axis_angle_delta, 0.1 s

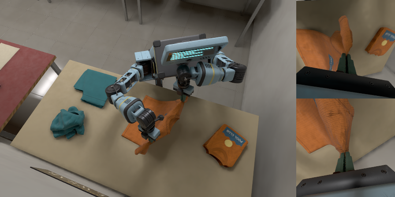R 615 -290 251, 26 5 -96, 71 66 23, 3. L 402 -53 249, 25 5 -97, 72 66 22, 3. Base. Camera 860 -321 1239, -45 5 -89, 17 99 -3

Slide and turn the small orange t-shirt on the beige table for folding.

right position: 0.0 0.0 1.8; rotation: -0.30 0.37 -0.88 0.1; gripper: 0.1
left position: 0.0 0.0 1.8; rotation: -0.08 -1.00 -0.03 0.4; gripper: 0.2
base: 0.0 0.0 0.0
